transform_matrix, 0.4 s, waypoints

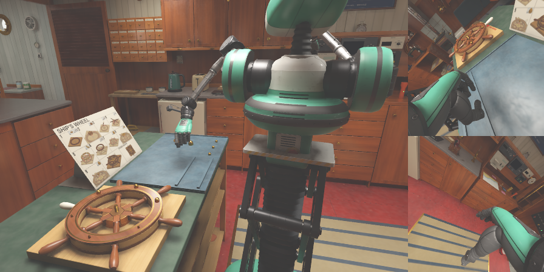R 596 14 471, 0 0 -100, 100 0 0, 96, tips 15 -12 123, 21 106 124, 4 106 125, -13 107 122, -28 104 102. L 70 507 110, -1 0 -100, 98 19 -1, 14, tips 18 -27 106, 17 -67 108, 6 -44 75, -10 -40 66, -21 -39 59. Base. Camera -876 -69 558, 85 40 -34, 42 -91 -2
right matrix: 0.001 1.000 -0.003 0.596 1.000 -0.001 0.000 0.014 0.000 -0.003 -1.000 0.471; gripper: 0.096; thumb: 0.015 -0.012 0.123; index: 0.021 0.106 0.124; middle: 0.004 0.106 0.125; ring: -0.013 0.107 0.122; little: -0.028 0.104 0.102
left matrix: -0.187 0.982 -0.007 0.070 0.982 0.187 0.004 0.507 0.005 -0.006 -1.000 0.110; gripper: 0.014; thumb: 0.018 -0.027 0.106; index: 0.017 -0.067 0.108; middle: 0.006 -0.044 0.075; ring: -0.010 -0.040 0.066; little: -0.021 -0.039 0.059
base: 0.000 0.000 0.000

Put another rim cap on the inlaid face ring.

left matrix: -0.179 0.984 -0.001 0.214 0.984 0.179 -0.001 0.475 -0.001 -0.001 -1.000 0.103; thumb: 0.017 -0.027 0.106
